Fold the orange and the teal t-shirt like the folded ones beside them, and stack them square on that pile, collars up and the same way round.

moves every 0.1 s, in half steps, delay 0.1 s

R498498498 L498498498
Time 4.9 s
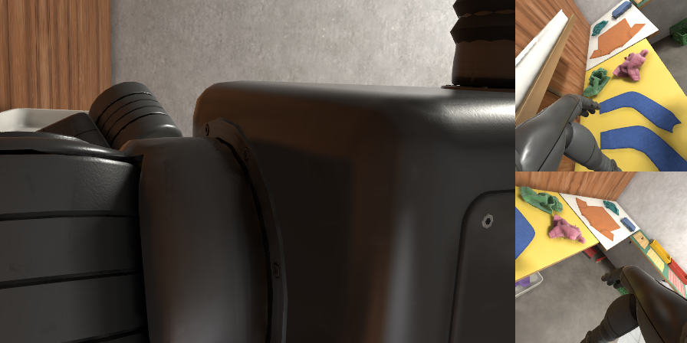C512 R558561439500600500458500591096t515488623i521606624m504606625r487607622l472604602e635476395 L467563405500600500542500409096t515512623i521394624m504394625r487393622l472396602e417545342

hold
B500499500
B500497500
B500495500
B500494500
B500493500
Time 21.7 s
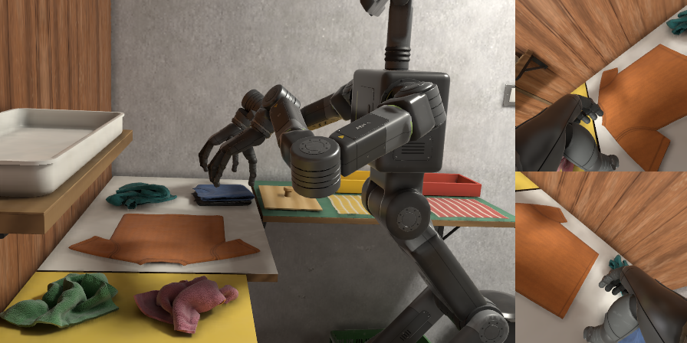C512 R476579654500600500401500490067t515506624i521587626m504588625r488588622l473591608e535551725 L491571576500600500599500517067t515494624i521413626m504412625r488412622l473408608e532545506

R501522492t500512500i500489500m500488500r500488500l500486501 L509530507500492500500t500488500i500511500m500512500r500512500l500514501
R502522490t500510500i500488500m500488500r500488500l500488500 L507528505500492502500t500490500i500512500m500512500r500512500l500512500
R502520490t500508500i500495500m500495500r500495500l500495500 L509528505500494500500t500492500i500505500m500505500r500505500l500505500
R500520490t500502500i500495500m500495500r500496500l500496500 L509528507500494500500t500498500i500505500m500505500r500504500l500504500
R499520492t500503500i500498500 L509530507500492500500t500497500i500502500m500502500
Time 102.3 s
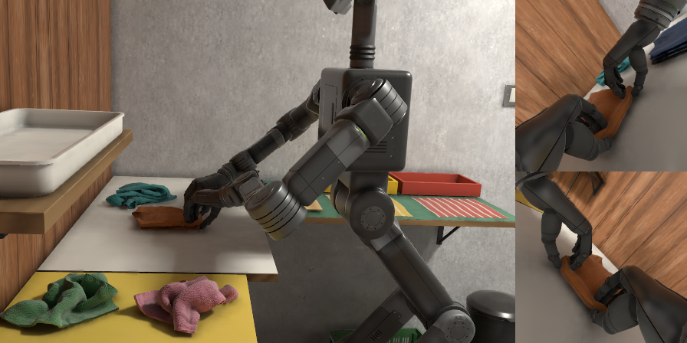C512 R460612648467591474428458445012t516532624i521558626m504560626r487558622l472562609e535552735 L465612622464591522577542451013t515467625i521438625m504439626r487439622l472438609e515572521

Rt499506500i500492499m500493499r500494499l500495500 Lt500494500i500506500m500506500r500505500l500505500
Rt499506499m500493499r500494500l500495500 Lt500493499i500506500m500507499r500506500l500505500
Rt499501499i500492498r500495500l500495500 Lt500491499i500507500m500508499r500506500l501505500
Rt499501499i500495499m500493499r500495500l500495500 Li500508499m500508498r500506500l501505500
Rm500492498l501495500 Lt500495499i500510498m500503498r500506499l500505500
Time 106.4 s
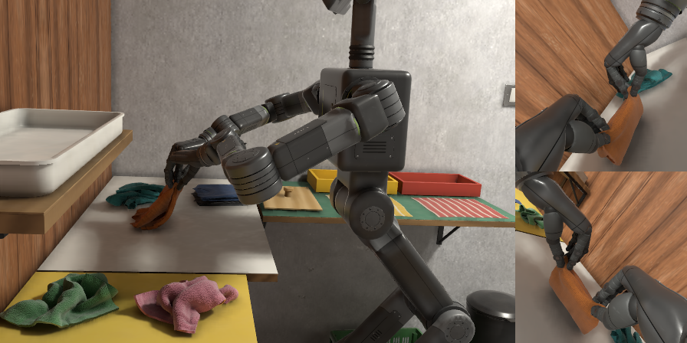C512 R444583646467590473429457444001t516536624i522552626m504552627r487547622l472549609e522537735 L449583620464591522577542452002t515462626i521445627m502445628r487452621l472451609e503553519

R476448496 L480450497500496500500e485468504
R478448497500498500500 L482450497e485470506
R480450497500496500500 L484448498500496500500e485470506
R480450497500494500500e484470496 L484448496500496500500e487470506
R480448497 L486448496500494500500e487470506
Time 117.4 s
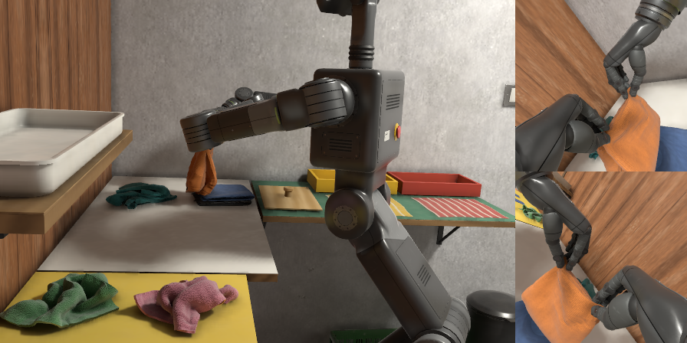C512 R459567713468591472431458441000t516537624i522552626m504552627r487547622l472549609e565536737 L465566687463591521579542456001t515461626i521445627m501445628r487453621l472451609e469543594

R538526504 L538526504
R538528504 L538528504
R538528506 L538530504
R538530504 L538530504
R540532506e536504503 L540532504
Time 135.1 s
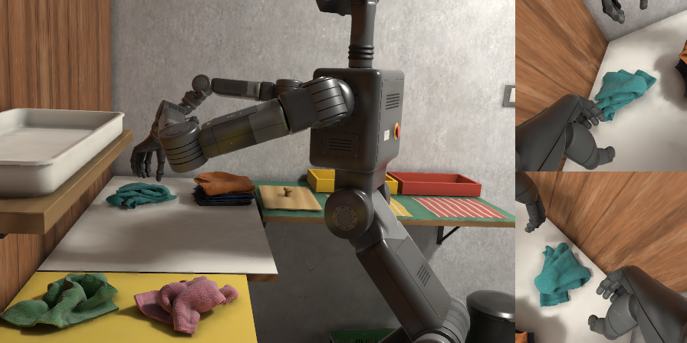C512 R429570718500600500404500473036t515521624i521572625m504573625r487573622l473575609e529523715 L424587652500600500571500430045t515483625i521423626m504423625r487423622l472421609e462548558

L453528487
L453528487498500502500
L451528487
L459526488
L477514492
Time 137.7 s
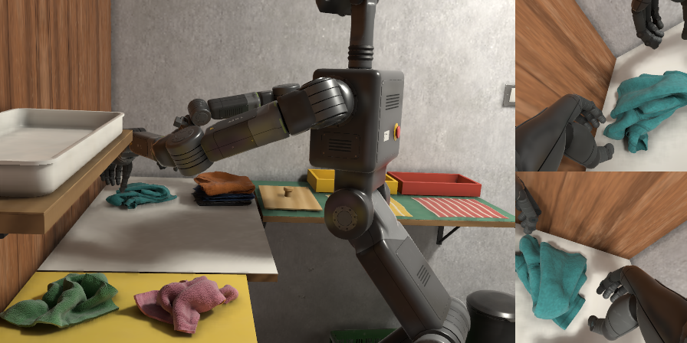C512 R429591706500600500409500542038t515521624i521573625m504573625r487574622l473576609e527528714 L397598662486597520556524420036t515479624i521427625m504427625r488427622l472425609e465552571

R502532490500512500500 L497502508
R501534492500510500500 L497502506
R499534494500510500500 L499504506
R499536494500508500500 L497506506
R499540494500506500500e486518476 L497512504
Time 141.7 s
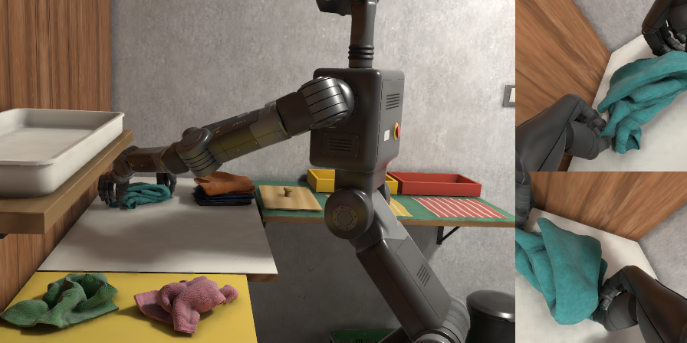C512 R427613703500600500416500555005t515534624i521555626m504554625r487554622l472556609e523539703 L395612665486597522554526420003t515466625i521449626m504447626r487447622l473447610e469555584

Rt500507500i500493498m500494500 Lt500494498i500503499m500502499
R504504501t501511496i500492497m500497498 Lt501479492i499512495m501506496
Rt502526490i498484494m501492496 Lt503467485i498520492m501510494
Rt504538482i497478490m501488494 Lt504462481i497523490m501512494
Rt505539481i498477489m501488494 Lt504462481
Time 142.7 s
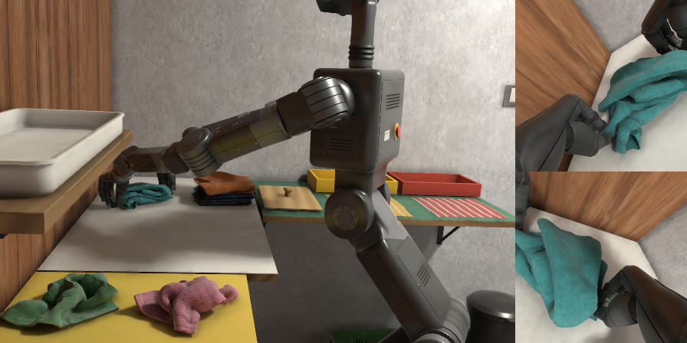C512 R427613703500600500416500555000t515537625i521551626m503549626r487547622l473549609e522539703 L395612665486597522554526420000t515463625i521449626m503452625r487453622l472451610e469555584

R502468498500496500500 L520462475500498500500e480498434
R503464496500494500500t504538480 L522462475
R501462494500494500500 L522462477
R503464496500494500500 L519464479
R503462496500494502500 L519464479500498500500
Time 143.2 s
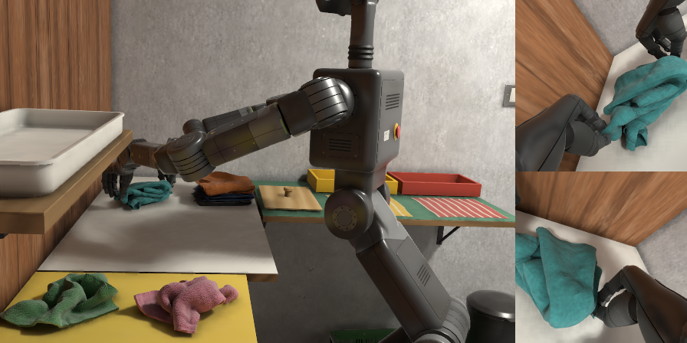C512 R427606702500600500414500551000t517537625i522551626m508550626r487547622l473549609e524536706 L399604660485597522555526420000t515463625i521449626m503452625r487453622l472451610e466555569

R501462494502494502500 L519464479
R502460488502492502500e501476508 L519462479
R502460484501490504500e502474510 L519464479
R505458483503490507500 L520464477500498500500
R505458479503490507500 L519464479
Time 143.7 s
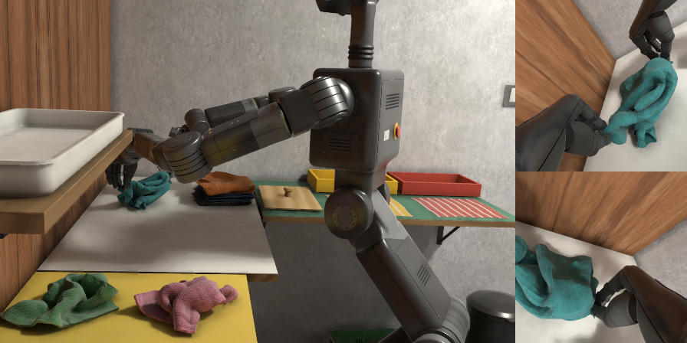C512 R427597700498600501411498546000t517537625i522551626m508550626r487547622l473549609e525530710 L403596655485596521555526421000t515463625i521449626m503452625r487453622l472451610e465553559

R503456478503490507500 L517464478
R503458478503488507500 L517466480
R502472484 L512476488
R503488494
R504498501500500502500
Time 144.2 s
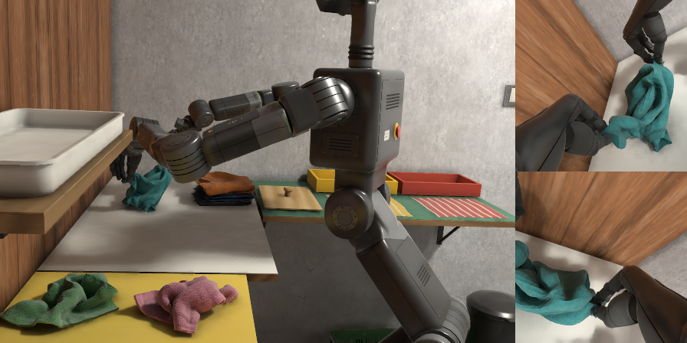C512 R428588695492600503408492538000t517537625i522551626m508550626r487547622l473549609e527526713 L407588650485596521556526422000t515463625i521449626m503452625r487453622l472451610e465552551

hold
R504498501500500500500
L504498499500498500500
hold
hold
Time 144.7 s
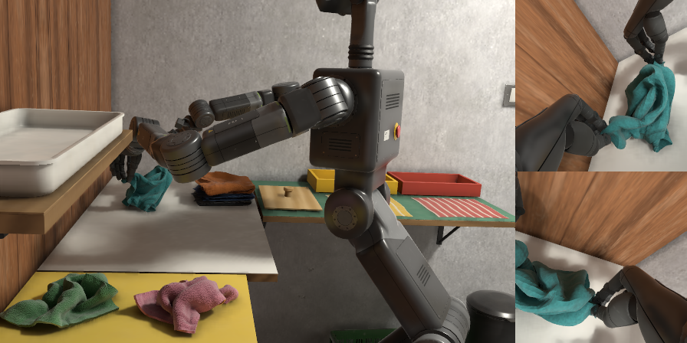C512 R428588695492600503408491538000t517537625i522551626m508550626r487547622l473549609e527526713 L407588650485597521557526422000t515463625i521449626m503452625r487453622l472451610e465552551

hold
R503486490502496502500 L509484481500498500500
R505474483501490504500 L518472462502496500500
R507464479503488507500 L522466449502494500500
R508464477503488507500 L522466449502494502500
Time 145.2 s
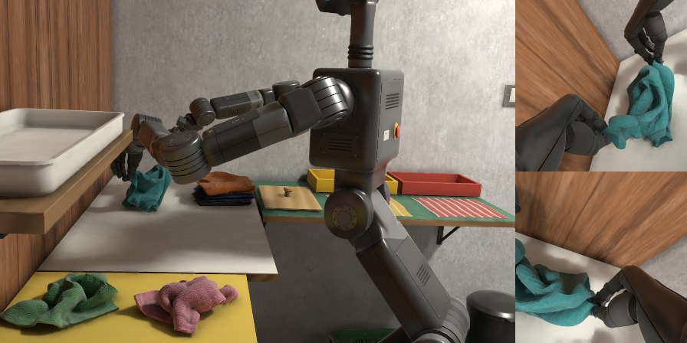C512 R428585693490599504407489534000t517537625i522551626m508550626r487547622l473549609e528525714 L409585645484596522558527423000t515463625i521449626m503452625r487453622l472451610e465551547

R507466479501488506500 L522466451502494502500
R507468481501488506500e507482509 L522466451502494500500e506484448
R507466481501488506500 L522466451502494500500e508480449
R507466479501488506500 L521466453502494500500
R507466479501488506500 L522466451502494500500
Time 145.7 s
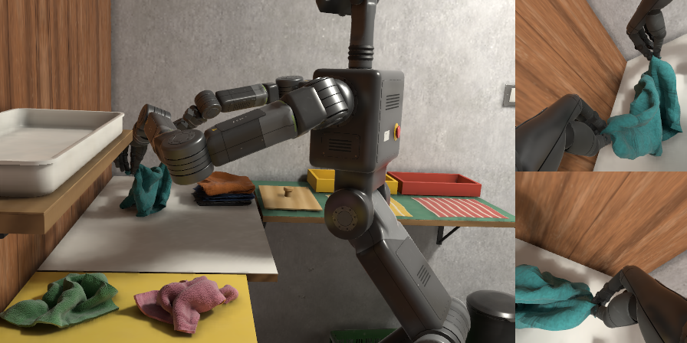C512 R429577687484599504404484524000t517537625i522551626m508550626r487547622l473549609e530521717 L414577632481596522562529427000t515463625i521449626m503452625r487453622l472451610e468548533

R507468479501490506500 L524468451500494500500
R507466479501490506500 L522468451500494502500
R507466479501488506500 L521468453500494502500i497523489
R507466481501488506500 L521466453502494500500
R507466481501488506500 L524464451502494500500
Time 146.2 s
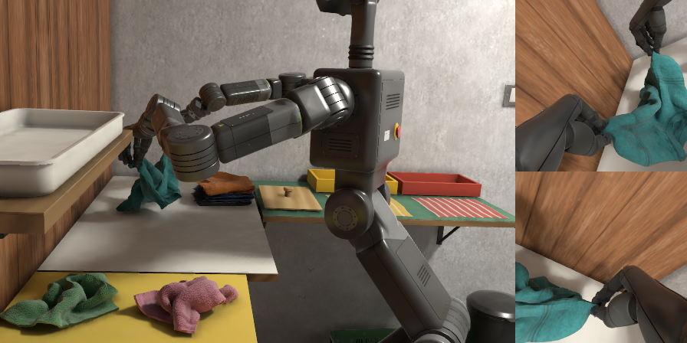C512 R430569682479598504403479515000t517537625i522551626m508550626r487547622l473549609e531518719 L419570621479595522565530431000t515463625i521449626m503452625r487453622l472451610e472544520

R507466481499488506500 L524466451502494500500
R507468479499488506500 L522466451500494502500
R509468481501488506500 L521468453500494502500
R507466481501488506500 L521466453502494500500
R507466481499488506500e504484503 L522468451502494500500
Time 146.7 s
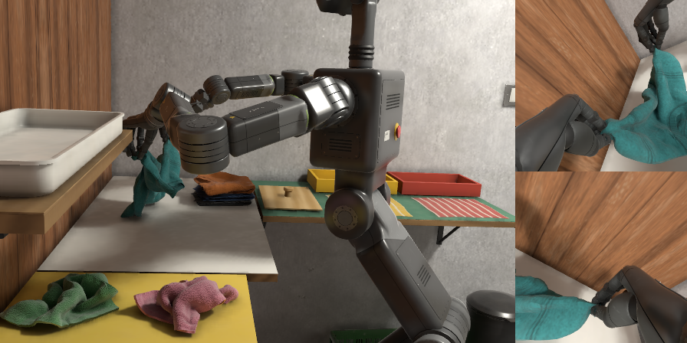C512 R431561677474596502404474505000t517537625i522551626m508550626r487547622l473549609e533515720 L424561608477595522569532435000t515463625i522449626m503452625r487453622l472451610e478537509

R507466479499490506500e506480503 L522466451
R509468481499490506500 L523468453500496502500
R507466481499488506500 L521466453502494502500
R507468481499488506500 L521466453502494500500
R507468483501490506500 L521468455502494500500
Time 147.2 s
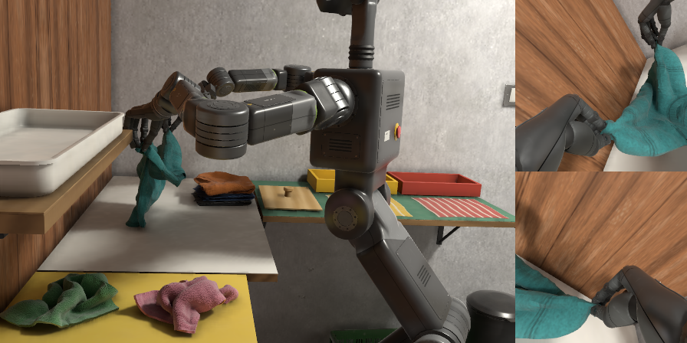C512 R433552671468595498405468494000t517537625i522551626m508550626r487547622l473549609e535511721 L430553594474594522572534439000t515463625i522449626m503452625r487453622l472451610e488528497

R506480489499492504500 L514478472
R505490497500496502500
hold
L502498502
hold
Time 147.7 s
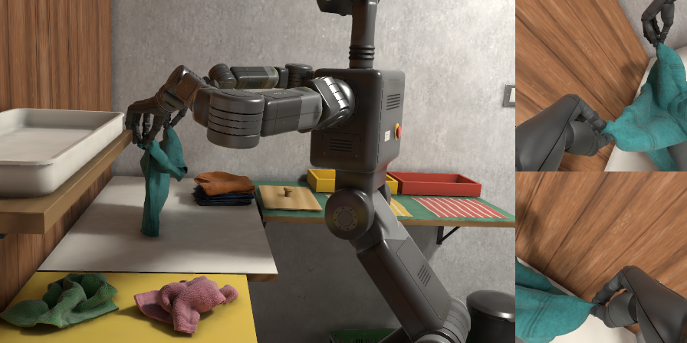C512 R433549669466594497406466490000t517537625i522551626m508550626r487547622l473549609e535510721 L432549589474594522573534441000t515463625i522449626m503452625r487453622l472451610e494522492

hold
hold
R504498503
L504498503
R504498503
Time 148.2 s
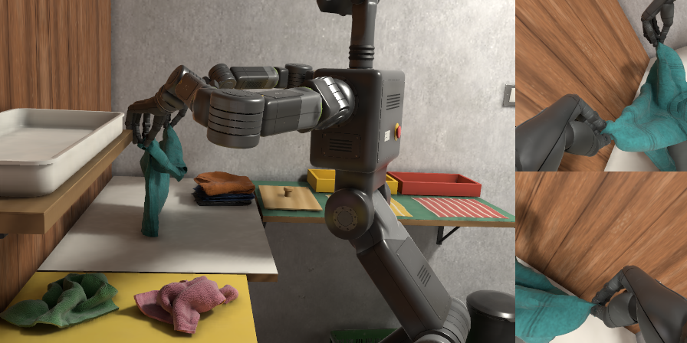C512 R433549669466594497406466490000t517537625i522551626m508550626r487547622l473549609e535510722 L432549589474594522573534441000t515463625i522449626m503452625r487453622l472451610e494522492

hold
hold
hold
hold
hold
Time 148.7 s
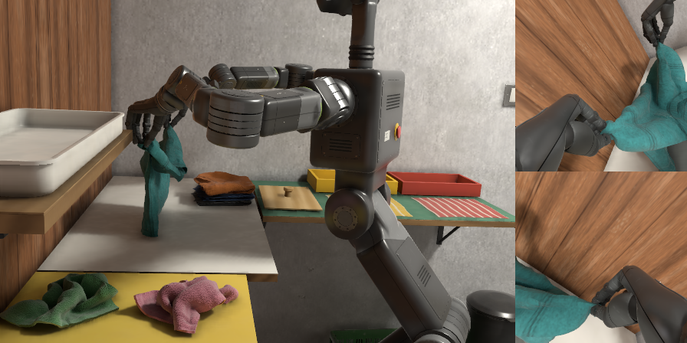C512 R433549669466594497406466490000t517537625i522551626m508550626r487547622l473549609e535510722 L432550590474594522573534441000t515463625i522449626m503452625r487453622l472451610e494522492

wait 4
R504496503
R505496505 L502498502 B500500501
R505498507500502502500 L501498506 B500500502
R507498507 L503496509 B500500504
R508498511500502500500 L502496512500502500500 B500500506
R510496516500504500500 L502496514500504502500 B500499508
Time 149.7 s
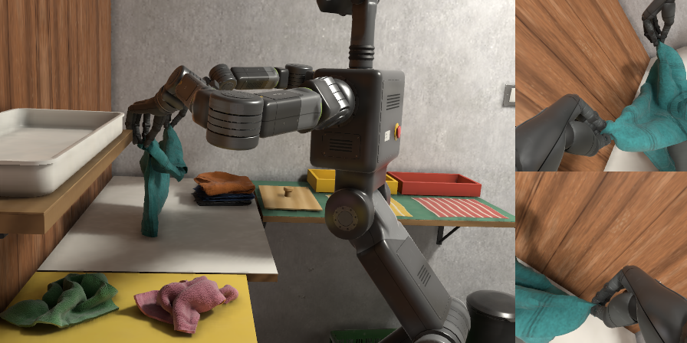C512 R433549669466594497407466491000t517537625i522551626m508550626r487547622l473549609e535510722 L432550590474594522573534441000t515463625i522449626m503452625r487453622l472451610e493523493

R511498518500504500500 L499498518500504502500 B500499509
R513498520500504500500 L501498522500504500500 B500499510
R515498522500504500500 L500498524500506500500 B500499511
R514498524500506500500 L498498524500506500500 B500499513
R516498527500506500500 L498496528500506500500 B500500515
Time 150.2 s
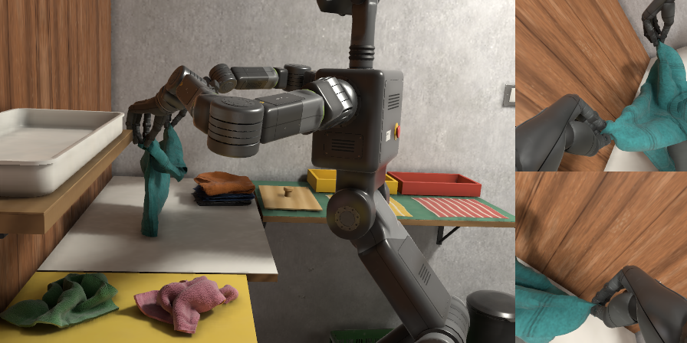C512 R433549669466594497407466491000t517537625i522551626m508550626r487547622l473549609e534511724 L432550590474594522573535441000t515463625i522449626m503452625r487453622l472451610e494526493

R518498529500506500500e518492513 L499496532500506500500 B500500516
R520498531500508500500 L499496532500508500500 B500499517
R519496535500508500500 L499498534500508500500 B501498518
R523498538500508500500 L498498538500508500500 B501499519
R522498540500508500500 L498496542500508502500 B500499519
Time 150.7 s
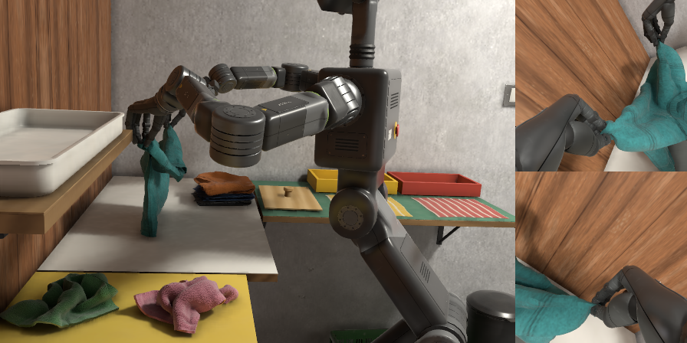C512 R433549669466594497406466491000t517537625i522551626m508550626r487547622l473549609e532510726 L432550589474594522573534441000t515463625i522449626m503452625r487453622l472451610e495531495

R523498538500508500500 L496496540500508502500 B500499520
R524496540500510500500 L498498542500510500500 B500498522
R524496542500510500500 L497498544500510500500 B500499523
R524498544500510500500 L497498546500510500500 B500499523
R526498544500510500500 L497496544500510500500 B500499523
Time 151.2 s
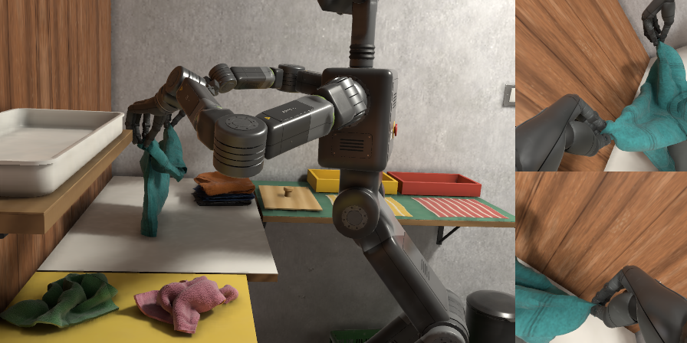C512 R433549669466594497406466491000t517537625i522551626m508550626r487547622l473549609e529511729 L432550590474594522573534441000t515463625i522449626m503452625r487453622l472451610e496536497

R526500544500510500500e531494521 L497498546500510500500 B500498524
R526498544500510500500e533496521 L497496546500510502500e471506528 B500498524
R525496546500510500500e531502521 L497496548500510502500 B501498524
R528498545500510500500e535502524 L497496548500510500500 B501499524
R526498544500510500500 L497498548500510500500 B500499524
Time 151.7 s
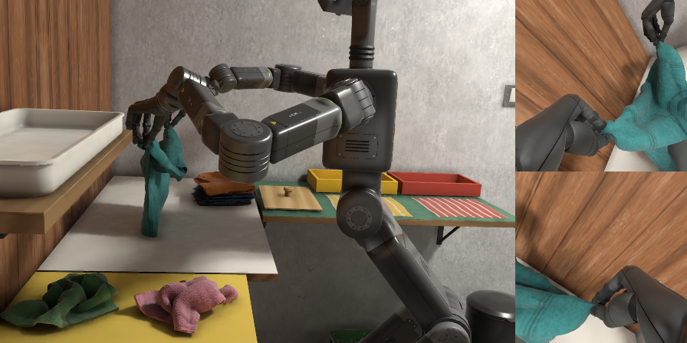C512 R433549670466594497406466491000t517537625i522551626m508550626r487547622l473549609e526511732 L432549590473594522573534441000t515463625i522449626m503452625r487453622l472451610e498538499

R526498542500510500500 L497498544502510500500 B500499524
R526498542500510500500 L497498544502510500500 B500498523
R526498542500510500500 L497498544500510500500 B500498523
R524498544500510500500 L497498546500510500500 B500499523
R522498542500510500500 L497496544500510500500t504462480 B500499523
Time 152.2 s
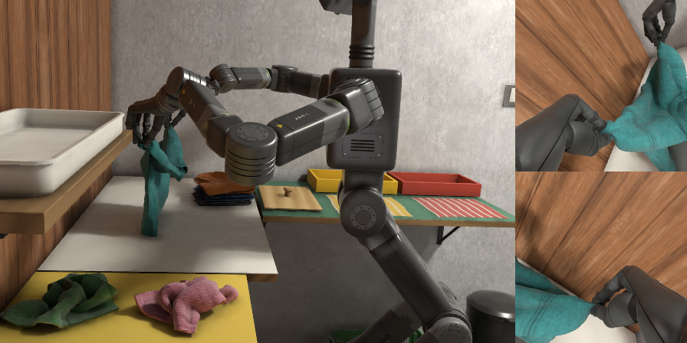C512 R434549670466594497407466491000t517537625i522551626m508550626r487547622l473549609e524512735 L432550590474594522573534441000t515463625i522449626m503452625r487453622l472451610e501540502

R523498538500510500500 L496498540500510500500 B500499521
R523498536502508500500 L496498538500510502500 B500498520
R521498536502508500500 L497498536500508502500 B501499520
R521498536500508500500 L499496536500508500500 B501499520
R519498533500508500500 L497498534500508500500 B500499518
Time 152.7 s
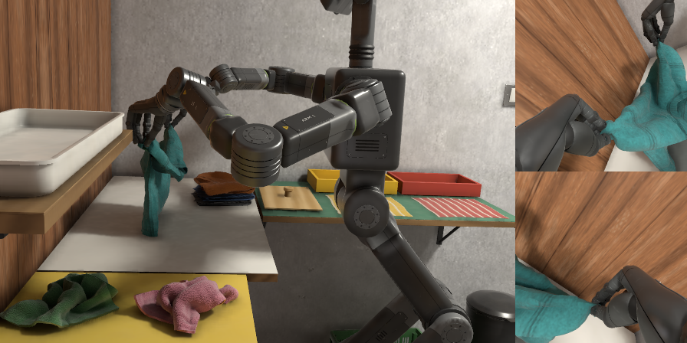C512 R434549670466594497407465491000t517537625i522551626m508550626r487547622l473549609e521513737 L432550590473594522573534440000t515463625i522449626m503452625r487453622l472451610e504541505

R518496529500508500500 L497498530502508500500 B500499516
R518496527500506500500 L500496528502506500500 B500499515
R516496525500506500500 L500496526500506500500 B500499514
R513498522500506500500e519496511 L498498524500506500500 B500499513
R511498520e515492508 L499498520 B500499512
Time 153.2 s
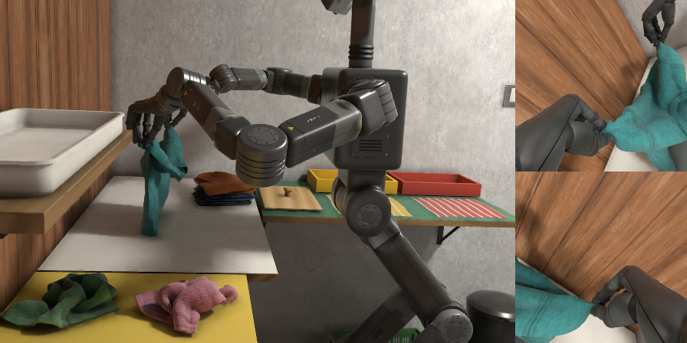C512 R434549670466594497407466491000t517537625i522551626m508550626r487547622l473549609e519514739 L432549590474594522573534441000t515463625i522449626m503452625r487453622l472451610e506541507

R511498518500504500500e515494508 L499498518500504500500 B500499510
R512496514e515502506 L500498514 B500500508
R510496512500504500500 L500496512500504502500 B500500507
R507498507 L501498506 B500500506
R505498505 L501498504 B500499504
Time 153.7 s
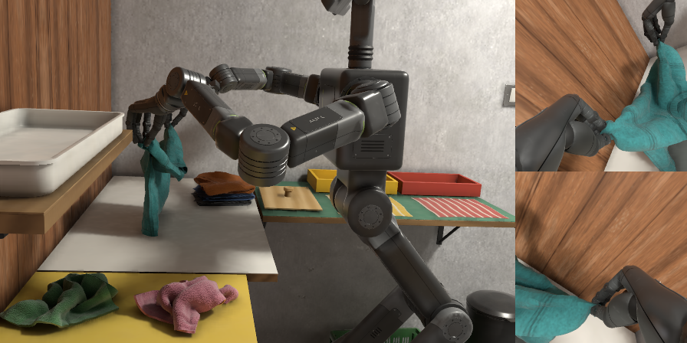C512 R434549670466594496407466491000t517537625i522551626m508550626r487547622l473549609e519513739 L432549591474594522573534440000t515463625i522449626m503452625r487453622l472451610e507541508

L502498502
L502498502
hold
hold
hold
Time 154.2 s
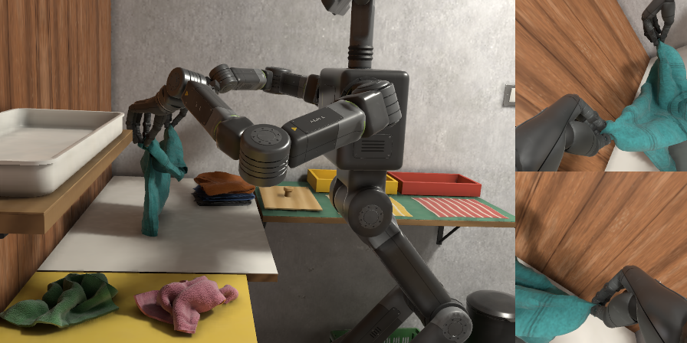C512 R434549670466594496406466491000t517537625i522551626m508550626r487547622l473549609e518514740 L432550591473594522573534441000t515463625i522449626m503452625r487453622l472451610e508541508

hold
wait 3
R513488492500498500500 L516488486
R522478487500496498500 L530480474498498498500
R529472484500494498500 L539474468
R529472482500494498500 L541474468498498498500
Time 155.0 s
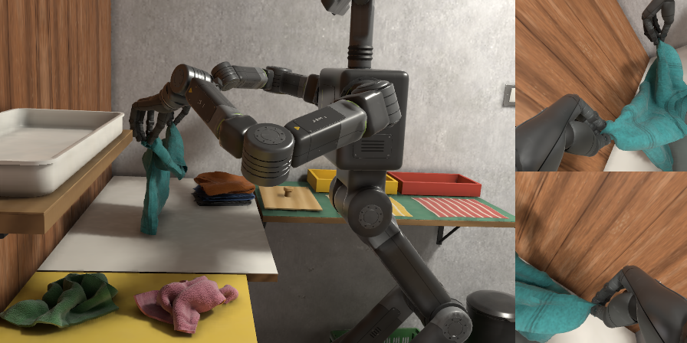C512 R436547669467594496406467489000t517537625i522551626m508550626r487547622l473549609e519513740 L436547588474594521574534441000t515463625i522449626m503452625r487453622l472451610e509541506

R529474482500494498500 L539474470498498498500
R527474484501496496500 L537474469498496498500
R526474486501496496500 L537474469
R527474484500494498500 L537474469498498498500
R527474484500494498500 L537474469498498498500
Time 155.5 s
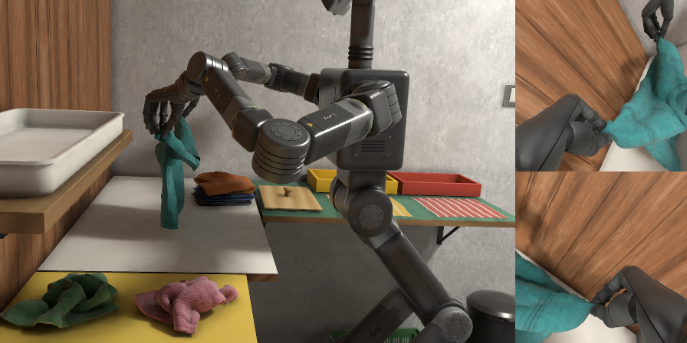C512 R443541665469595495406469485000t517537625i522551626m508550626r487547622l473549609e520511740 L445541580475595519575532442000t515463625i522449626m503452625r487453622l472451610e515537499

R529476484500494498500 L539474470498498498500
R527474484500496498500 L539474470498498498500
R527474484500496498500 L537476469498498498500
R527474484503494496500 L537474469498498498500
R526476486503494496500 L537474469498498498500
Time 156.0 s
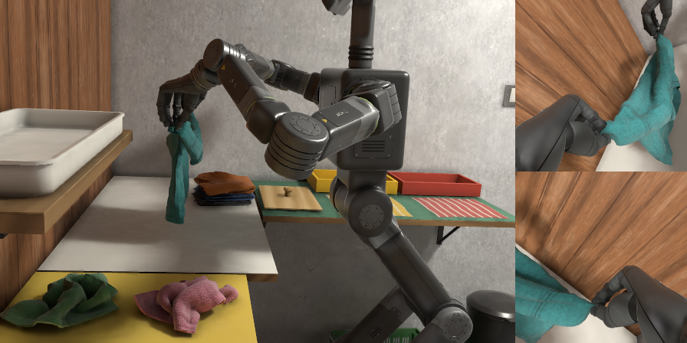C512 R450535662471596494406471481000t517537625i522551626m508550626r487547622l473549609e520509740 L455535573476595517577530444000t515463625i522449626m503452625r487453622l472451610e521533492

R526474486500494498500 L537474471498498498500
R527476484500494498500 L537474471499498496500
R526474486500496498500 L537476471499498496500
R526474486500496498500 L537476469498496498500
R527476484500494498500 L537474469
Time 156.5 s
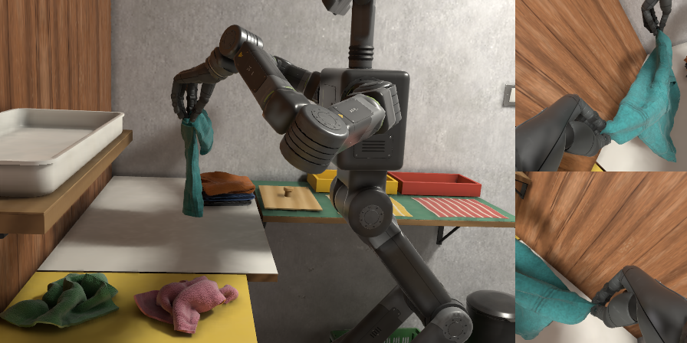C512 R456529658473596494407473477000t517537625i522551626m508550626r487547622l473549609e520506740 L464529566478596516579527445000t515463625i522449626m503452625r487453622l472451610e528529487

R524478486500494498500e503480496 L534476473498498498500
R518484491e502486498 L523484481
hold
R500498500500500498500
R498500502
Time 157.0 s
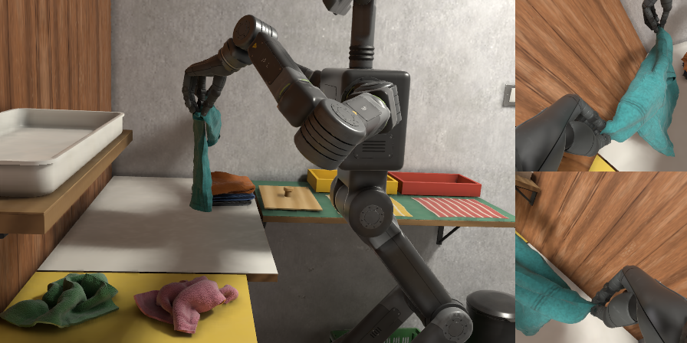C512 R461525656475596493407474474000t517537625i522551626m508550626r487547622l473549609e520503739 L470525561478597515580526446000t515463625i522449626m503452625r487453622l472451610e534526484

hold
hold
hold
R500500498 L500500498
hold
